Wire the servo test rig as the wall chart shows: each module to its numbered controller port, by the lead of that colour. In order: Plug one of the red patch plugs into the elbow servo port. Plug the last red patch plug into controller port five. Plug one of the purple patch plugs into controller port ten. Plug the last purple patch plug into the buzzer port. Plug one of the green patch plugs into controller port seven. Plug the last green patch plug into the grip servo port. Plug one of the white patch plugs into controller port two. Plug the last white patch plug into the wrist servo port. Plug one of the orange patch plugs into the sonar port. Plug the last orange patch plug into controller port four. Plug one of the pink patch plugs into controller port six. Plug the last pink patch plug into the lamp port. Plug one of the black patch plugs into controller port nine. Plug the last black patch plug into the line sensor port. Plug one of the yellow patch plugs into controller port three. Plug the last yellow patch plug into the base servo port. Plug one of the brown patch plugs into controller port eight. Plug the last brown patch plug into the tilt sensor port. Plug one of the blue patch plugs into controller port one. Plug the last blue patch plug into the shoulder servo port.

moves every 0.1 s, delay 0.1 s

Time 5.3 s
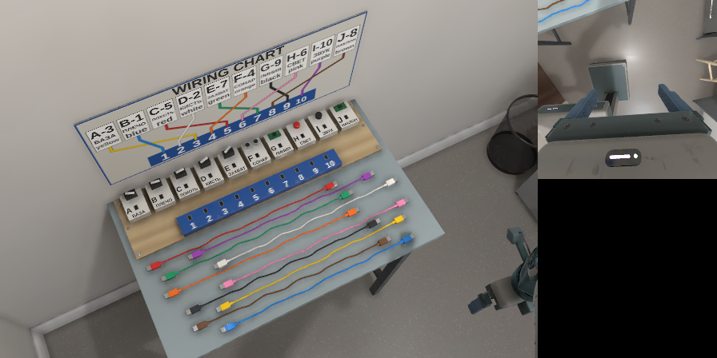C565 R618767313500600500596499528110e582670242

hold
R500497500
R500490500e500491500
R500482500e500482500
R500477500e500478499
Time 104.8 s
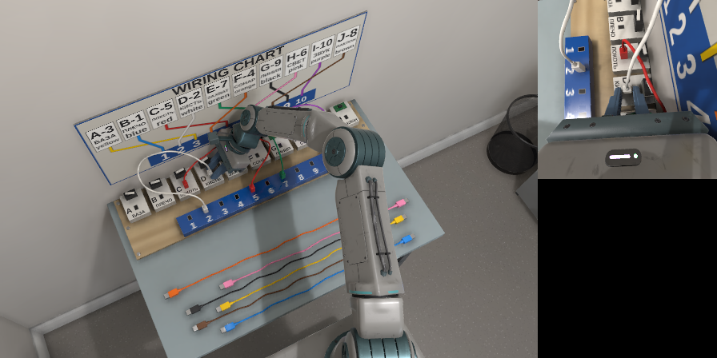C565 R463828414445581479458495591020e543727375

hold
R500500500500499500480
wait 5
R500502500499499499500
R500504500499498499500
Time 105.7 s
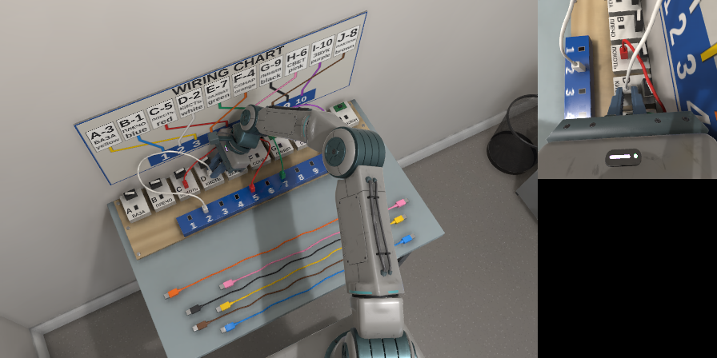C565 R463828414445581479458495590014e543728375

R500507500
R500509500
hold
hold
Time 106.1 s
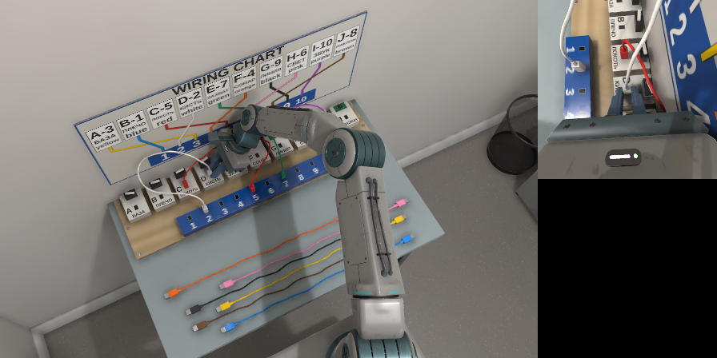C565 R463828414445581478457495590014e543728375

hold
R500502500
R500497500
R500495500
hold
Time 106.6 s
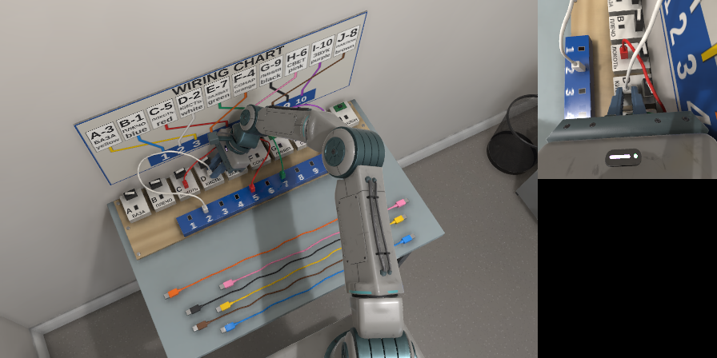C565 R463828414446581478458496591014e543727374

R500495500
hold
R500495500499498500510
R500496500499498500506
R500500501
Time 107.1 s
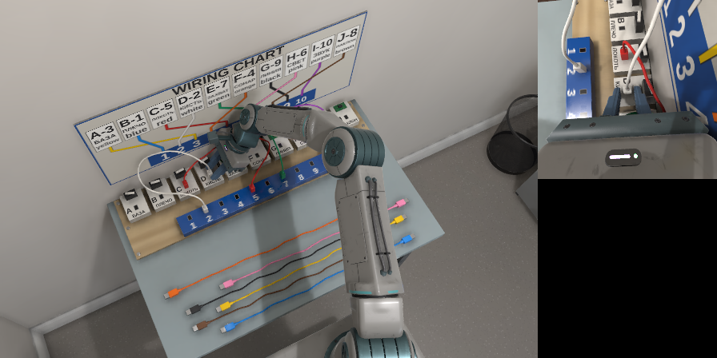C565 R463827414445581478457496590020e543727374

hold
R500502501
hold
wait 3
R500501501499499500480
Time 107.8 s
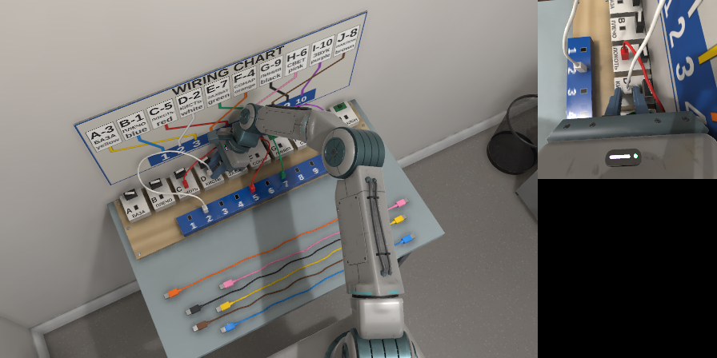C565 R463827414446581478457496590020e543727374

hold
hold
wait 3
R500505501
R500508501
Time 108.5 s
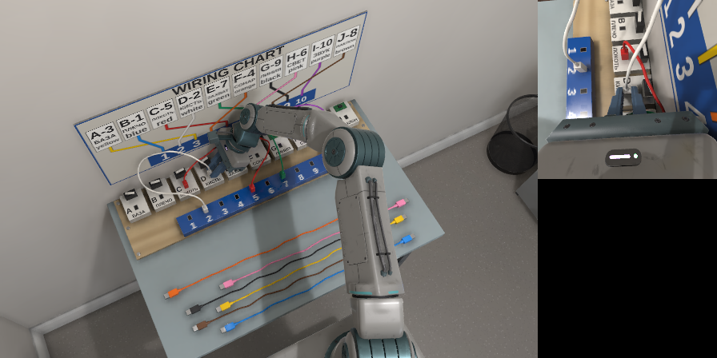C565 R463827414446581478457496590014e543727374

R499511501
R499512501
hold
hold
